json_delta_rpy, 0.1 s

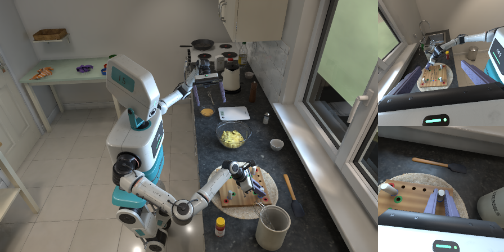R 683 -88 972, 66 12 -74, 18 -98 0, 20. L 397 204 1312, 26 -87 -43, -96 -27 -4, 128. Base. Camera 477 -928 2019, -14 78 -61, 99 15 -4

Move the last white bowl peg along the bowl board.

{"right": {"grip": 0.00}}
